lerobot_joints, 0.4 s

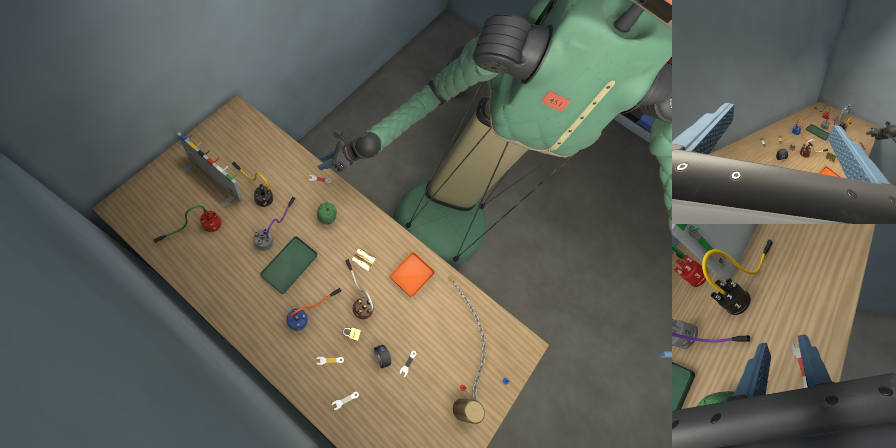R joints -29 5 36 131 -14 -78 -116, 318 -664 927, 18 -71 -69, -98 -9 -17, 33. L joints 41 39 -14 98 114 -64 130, 842 265 1396, 28 -96 -7, -96 -27 -6, 110. Torso joints 882. Camera 1075 -486 2239, -38 -4 -93, -30 95 8
{"right_j1.pos": -29.2, "right_j2.pos": 5.3, "right_j3.pos": 35.7, "right_j4.pos": 131.2, "right_j5.pos": -14.4, "right_j6.pos": -77.6, "right_j7.pos": -116.1, "right_grip.pos": 30, "left_j1.pos": 41.3, "left_j2.pos": 39.3, "left_j3.pos": -14.4, "left_j4.pos": 97.7, "left_j5.pos": 114.2, "left_j6.pos": -64.5, "left_j7.pos": 130.0, "left_grip.pos": 100, "t1.pos": 882.0}

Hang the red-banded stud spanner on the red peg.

{"right_j1.pos": -31.3, "right_j2.pos": 4.7, "right_j3.pos": 27.8, "right_j4.pos": 128.5, "right_j5.pos": -23.0, "right_j6.pos": -77.5, "right_j7.pos": -118.3, "right_grip.pos": 30, "left_j1.pos": 41.5, "left_j2.pos": 39.2, "left_j3.pos": -14.4, "left_j4.pos": 97.6, "left_j5.pos": 114.2, "left_j6.pos": -64.4, "left_j7.pos": 130.1, "left_grip.pos": 100, "t1.pos": 881.1}
